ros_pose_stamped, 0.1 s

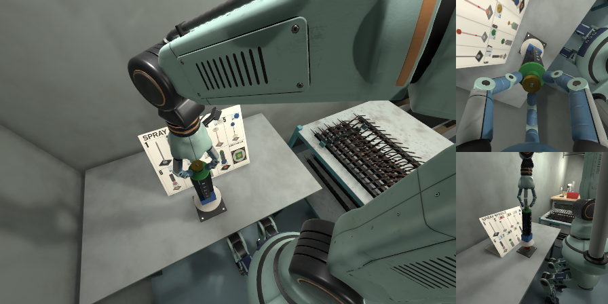R 271 167 350, 1 0 -100, -100 3 -1, 39, tips 0 -27 146, 24 14 146, -24 13 146. Base. Camera 42 181 729, 51 -23 -83, -41 -91 0
pose: {position: {x: 0.2709, y: 0.1672, z: 0.3504}, orientation: {x: -0.697, y: 0.717, z: -0.001, w: 0.003}}
gripper: {position: 0.0386}
thumb: {thumb_x: 0.0000, thumb_y: -0.0271, thumb_z: 0.1463}
index: {index_x: 0.0236, index_y: 0.0141, index_z: 0.1459}
middle: {middle_x: -0.0238, middle_y: 0.0133, middle_z: 0.1462}
base: {forward: 0.0000, left: 0.0000, turn_left: 0.000}

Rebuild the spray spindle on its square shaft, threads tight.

pose: {position: {x: 0.2710, y: 0.1671, z: 0.3504}, orientation: {x: -0.831, y: 0.557, z: -0.001, w: 0.003}}
thumb: {thumb_x: 0.0000, thumb_y: -0.0263, thumb_z: 0.1463}
index: {index_x: 0.0237, index_y: 0.0142, index_z: 0.1459}
middle: {middle_x: -0.0239, middle_y: 0.0133, middle_z: 0.1462}
base: {forward: -0.0001, left: 0.0002, turn_left: 0.000}
